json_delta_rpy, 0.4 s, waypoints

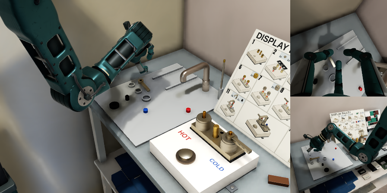R 528 171 104, 60 21 -77, 36 -93 3, 32, tips 0 -25 152, 21 12 152, -21 12 152. Base. Camera -131 -602 693, 52 61 -59, 74 -67 -4

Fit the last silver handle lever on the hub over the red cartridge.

{"arm": {"position": {"x": 0.3, "y": 19.8, "z": -51.0}, "rotation": {"roll": -6.2, "pitch": 28.6, "yaw": -19.0}, "grip": 0.21, "thumb": {"thumb_x": 0.0, "thumb_y": -0.1, "thumb_z": 0.0}, "index": {"index_x": 0.1, "index_y": 0.4, "index_z": 0.1}, "middle": {"middle_x": -0.3, "middle_y": -0.1, "middle_z": 0.0}}, "base": {"forward": -0.1, "left": 0.0, "turn_left": 0.0}}
